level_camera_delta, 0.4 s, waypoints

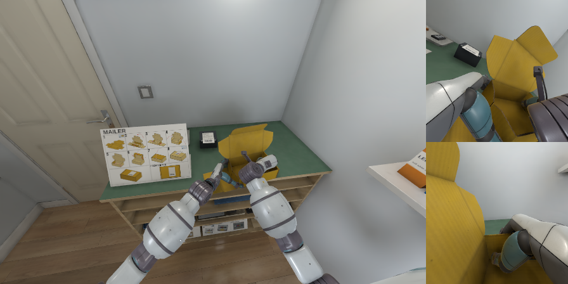R 310 622 608, 15 68 72, 95 -29 8, 6, tips 23 47 151, 30 73 155, 6 72 154. L 126 618 506, 89 40 21, 22 1 -97, 119, tips 22 25 145, 30 -145 142, 6 -142 148. Base. Camera 1531, 0 62 78, 100 0 0

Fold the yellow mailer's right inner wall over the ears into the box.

R501520502507497497495t500504499i500491497m500497499 L501502501499501500500t500484505i500508503m500510502 B500500500
